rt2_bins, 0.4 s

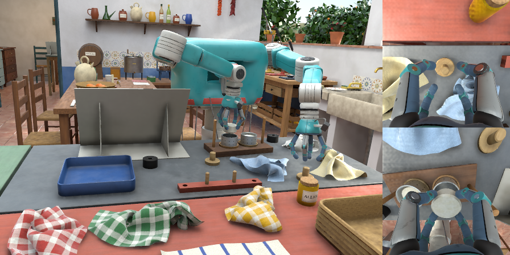R 314 -62 113, -1 0 -100, -76 -64 1, 51, tips 0 -32 124, 32 0 123, 0 33 123, -32 0 123. L 635 76 83, 21 -6 -98, 63 -76 18, 56, tips 0 35 123, 35 0 123, 0 -34 123, -35 0 123. Base. Camera 1489 -644 452, -91 32 -26, 32 95 4

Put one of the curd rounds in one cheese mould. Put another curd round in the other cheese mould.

0 129 128 127 128 128 128 182 128 128 128 128 128 128 128 128 128 128 128 128 128 128 126 128 128 128 155 128 124 128 124 128 128 128 132 128 132 128 128 128 128 128
